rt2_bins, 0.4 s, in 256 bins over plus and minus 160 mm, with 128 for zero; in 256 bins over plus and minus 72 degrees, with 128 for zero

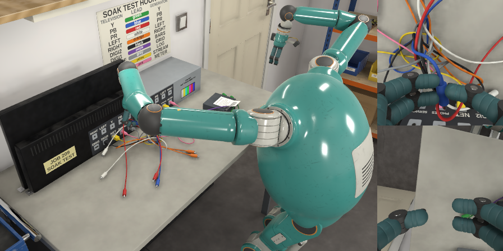R 342 -405 1051, 10 2 -99, -25 97 -1, 26, tips 0 -22 130, 12 21 131, -12 21 130. L 564 286 968, -2 -6 -100, 2 100 -6, 5, tips 0 14 130, 12 -9 130, -12 -8 132. Base. Camera -332 1072 1785, 51 -64 -57, -78 -63 1

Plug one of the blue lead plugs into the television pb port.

0 128 128 128 128 128 128 202 128 128 128 128 128 128 128 128 128 154 127 105 132 122 113 255 128 128 128 128 128 128 128 128 128 128 128 128
